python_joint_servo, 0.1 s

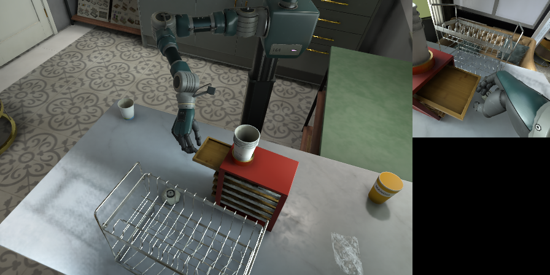R joints 90 83 -98 104 -112 42 -113, 562 -374 206, 19 37 -91, 89 -46 0, 22, tips 15 28 125, 24 65 125, 6 65 125, -10 41 66, -21 38 60. Torso joints 786. Base. Camera 1220 -389 947, -69 5 -73, 3 100 5
arm.servo_j([1.565, 1.446, -1.717, 1.811, -1.963, 0.729, -1.974])
arm.gripper.move(0.022)
arm.move_thumb(0.015, 0.028, 0.125)
arm.move_index(0.024, 0.065, 0.125)
arm.move_middle(0.006, 0.065, 0.125)
arm.move_ring(-0.010, 0.041, 0.066)
arm.move_little(-0.021, 0.038, 0.060)
torso.move(0.786)
base.move(0.000, 0.000, 0.000)

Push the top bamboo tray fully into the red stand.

arm.servo_j([1.573, 1.386, -1.731, 1.817, -2.022, 0.746, -1.883])
arm.move_ring(-0.010, 0.040, 0.065)
arm.move_little(-0.021, 0.038, 0.059)
torso.move(0.789)
